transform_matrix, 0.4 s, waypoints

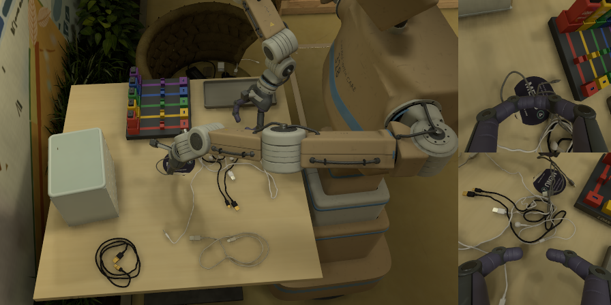R 355 -76 77, 48 25 -84, 45 -89 0, 31, tips 0 -24 130, 0 23 131. L 575 -2 55, 25 -46 -85, -33 -87 37, 0, tips 0 5 130, 0 -5 130. Base. Camera 510 737 1124, -8 -57 -82, -99 13 1
right matrix: 0.751 0.453 0.481 0.355 0.380 -0.892 0.246 -0.076 0.540 -0.002 -0.842 0.077; gripper: 0.031; thumb: 0.000 -0.024 0.130; index: 0.000 0.023 0.131
left matrix: 0.909 -0.332 0.252 0.575 -0.188 -0.866 -0.462 -0.002 0.372 0.373 -0.850 0.055; gripper: 0.000; thumb: 0.000 0.005 0.130; index: 0.000 -0.005 0.130
base: 0.000 0.000 0.000

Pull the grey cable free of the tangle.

right matrix: 0.750 0.453 0.481 0.355 0.380 -0.892 0.246 -0.076 0.541 -0.002 -0.841 0.077; thumb: 0.000 -0.023 0.130; index: 0.000 0.023 0.130
left matrix: 0.908 -0.331 0.257 0.582 -0.185 -0.868 -0.461 -0.001 0.376 0.371 -0.849 0.034; thumb: 0.000 -0.016 0.110; index: 0.000 0.027 0.098
